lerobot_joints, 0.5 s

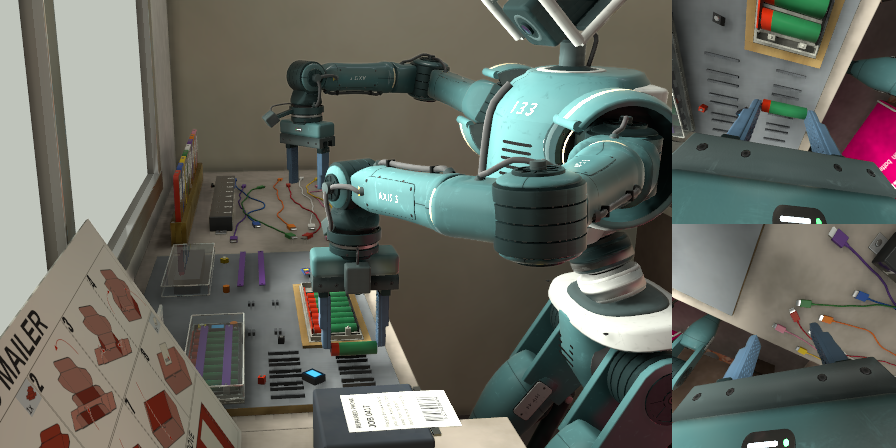R joints 117 77 -111 106 -83 94 -14, 403 -401 132, 0 0 -100, 67 -74 0, 70. L joints 91 55 -96 120 88 -85 -25, 389 207 53, 0 0 -100, -100 0 0, 62. Torso joints 361. Base. Camera 517 1170 485, -10 -96 -27, -99 11 0
{"right_j1.pos": 117.3, "right_j2.pos": 77.1, "right_j3.pos": -111.3, "right_j4.pos": 106.4, "right_j5.pos": -82.5, "right_j6.pos": 93.6, "right_j7.pos": -13.8, "right_grip.pos": 63, "left_j1.pos": 91.2, "left_j2.pos": 54.6, "left_j3.pos": -96.3, "left_j4.pos": 120.0, "left_j5.pos": 87.8, "left_j6.pos": -85.2, "left_j7.pos": -24.6, "left_grip.pos": 56, "t1.pos": 360.8, "forward.pos": 0.0, "left.pos": 0.0, "turn_left.pos": 0.0}

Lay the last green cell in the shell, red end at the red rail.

{"right_j1.pos": 117.4, "right_j2.pos": 77.1, "right_j3.pos": -111.3, "right_j4.pos": 106.4, "right_j5.pos": -82.5, "right_j6.pos": 93.7, "right_j7.pos": -13.8, "right_grip.pos": 63, "left_j1.pos": 94.4, "left_j2.pos": 39.0, "left_j3.pos": -94.7, "left_j4.pos": 115.6, "left_j5.pos": 92.2, "left_j6.pos": -86.9, "left_j7.pos": -13.8, "left_grip.pos": 47, "t1.pos": 360.0, "forward.pos": 0.0, "left.pos": 0.0, "turn_left.pos": 0.0}
